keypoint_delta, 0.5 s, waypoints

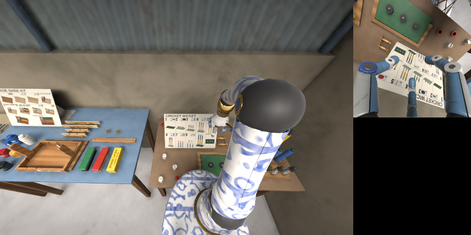R 231 580 410, 0 100 0, -100 0 2, 63, tips 0 -40 147, 34 19 147, -34 20 147. Base. Camera 917, 0 75 66, 100 0 0

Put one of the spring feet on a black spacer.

R500500500495500501504500501i500500500m500500500 B599490499
